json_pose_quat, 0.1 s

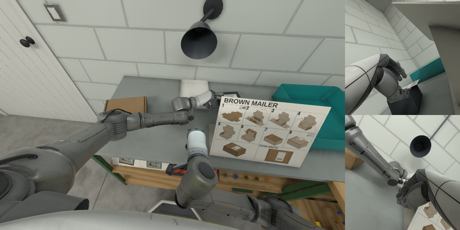R 420 -29 914, 43 1 -90, 90 1 43, 0, tips 18 44 134, 25 55 135, 6 53 135, -11 45 65. L 687 -177 887, 26 -78 -57, -26 51 -82, 30, tips 15 -28 134, 26 -73 135, 7 -74 135, -11 -44 71. Base. Head 8 51. Camera 130 11 1442, 62 9 -78, 14 -99 0
{"right": {"position": [0.420, -0.029, 0.914], "rotation": [0.155, 0.685, 0.694, 0.157], "gripper": 0.000, "thumb": [0.018, 0.044, 0.134], "index": [0.025, 0.055, 0.135], "middle": [0.006, 0.053, 0.135], "ring": [-0.011, 0.045, 0.065]}, "left": {"position": [0.687, -0.177, 0.887], "rotation": [0.057, -0.179, 0.868, -0.460], "gripper": 0.030, "thumb": [0.015, -0.028, 0.134], "index": [0.026, -0.073, 0.135], "middle": [0.007, -0.074, 0.135], "ring": [-0.011, -0.044, 0.071]}, "base": [0.000, 0.000, 0.000], "head": [0.140, 0.890]}

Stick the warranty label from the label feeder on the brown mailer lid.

{"right": {"position": [0.421, -0.030, 0.913], "rotation": [0.155, 0.685, 0.695, 0.156], "thumb": [0.018, 0.047, 0.133], "index": [0.025, 0.053, 0.135], "middle": [0.007, 0.053, 0.134], "ring": [-0.011, 0.044, 0.065]}, "left": {"position": [0.686, -0.192, 0.873], "rotation": [0.055, -0.193, 0.853, -0.482]}}
